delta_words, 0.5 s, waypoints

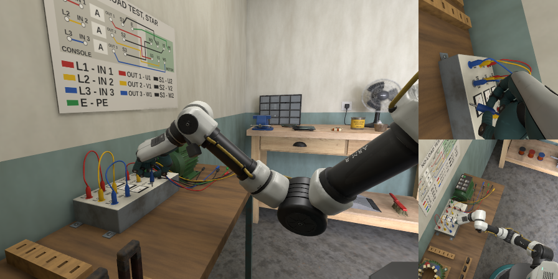R -167 199 560, -21 89 42, -96 -10 -26, 0, tips 18 35 106, 19 55 107, 7 45 62, -10 43 56, -22 41 51. Base. Camera 306, 0 17 99, 100 2 0

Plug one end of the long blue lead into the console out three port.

R left 26 up 8 away 60 tipaway 19 ccw 9 tipleft 2 open 1t501508496i501492496m500500500r500500500l500500500 B500500500
